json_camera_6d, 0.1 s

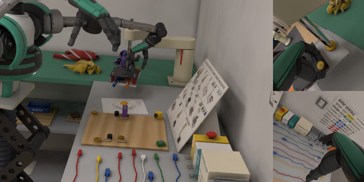R -113 -124 1195, -7 95 31, 100 9 -4, 96, tips 15 -12 123, 21 106 124, 4 106 125, -13 107 122, -28 104 102. L 7 -125 2268, -7 95 30, 96 15 -25, 33, tips 15 -23 125, 24 -71 126, 6 -71 125, -10 -40 66, -21 -39 59. Base. Camera 713, 8 -95 -31
{"right": {"position": [-0.113, -0.124, 1.195], "rotation": [0.067, -0.302, 0.951, 0.995, 0.091, -0.041], "gripper": 0.096, "thumb": [0.015, -0.012, 0.123], "index": [0.021, 0.106, 0.124], "middle": [0.004, 0.106, 0.125], "ring": [-0.013, 0.107, 0.122], "little": [-0.028, 0.104, 0.102]}, "left": {"position": [0.007, -0.125, 2.268], "rotation": [0.287, -0.269, 0.919, 0.955, 0.152, -0.254], "gripper": 0.033, "thumb": [0.015, -0.023, 0.125], "index": [0.024, -0.071, 0.126], "middle": [0.006, -0.071, 0.125], "ring": [-0.010, -0.040, 0.066], "little": [-0.021, -0.039, 0.059]}, "base": [0.000, 0.000, 0.000]}

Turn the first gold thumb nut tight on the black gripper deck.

{"right": {"position": [-0.114, -0.124, 1.195], "rotation": [0.067, -0.302, 0.951, 0.995, 0.090, -0.041], "gripper": 0.096, "thumb": [0.015, -0.012, 0.123], "index": [0.021, 0.106, 0.124], "middle": [0.004, 0.106, 0.125], "ring": [-0.013, 0.107, 0.122], "little": [-0.028, 0.104, 0.102]}, "left": {"position": [0.007, -0.126, 2.269], "rotation": [0.292, -0.270, 0.918, 0.954, 0.153, -0.259], "gripper": 0.033, "thumb": [0.015, -0.022, 0.125], "index": [0.024, -0.070, 0.125], "middle": [0.006, -0.070, 0.125], "ring": [-0.010, -0.040, 0.066], "little": [-0.021, -0.039, 0.059]}, "base": [0.000, 0.000, 0.000]}
